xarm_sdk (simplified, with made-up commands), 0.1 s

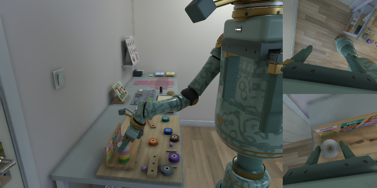R 549 -52 110, 52 -8 -85, -14 -99 0, 63. L 292 450 500, 0 0 -100, 0 -100 0, 110. Base. Camera 441 725 611, 2 -95 -31, -100 -1 -3
right.set_servo_cartesian([548.6, -52.5, 110.3, 179.8, -31.8, -7.8])
right.set_gripper_position(486)
left.set_servo_cartesian([292.3, 449.5, 500.0, 179.9, 0.1, 0.0])
left.set_gripper_position(850)
base.move(0.0, 0.0, 0.0)

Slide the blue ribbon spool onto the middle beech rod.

right.set_servo_cartesian([541.4, -53.7, 116.4, 179.9, -31.8, -7.8])
left.set_servo_cartesian([292.4, 449.4, 500.0, 179.9, 0.1, 0.0])
